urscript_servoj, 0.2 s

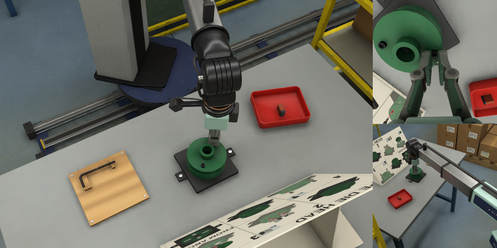R joints 66 92 195 195 0 -92 105, 398 -775 76, 0 0 -100, -16 99 0, 9. Torso joints 650. Base. Camera 461 -1327 944, -13 55 -83, 97 24 1
servoj([1.1492, 1.5988, 0.195, 0.195, 0.0019, -1.5973, 1.8268])
rq_move(232)
set_torso([0.650])
set_base([0.000, 0.000, 0.0000])

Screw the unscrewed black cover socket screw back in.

servoj([1.1503, 1.5984, 0.195, 0.195, 0.0021, -1.5975, 1.7155])
rq_move(192)
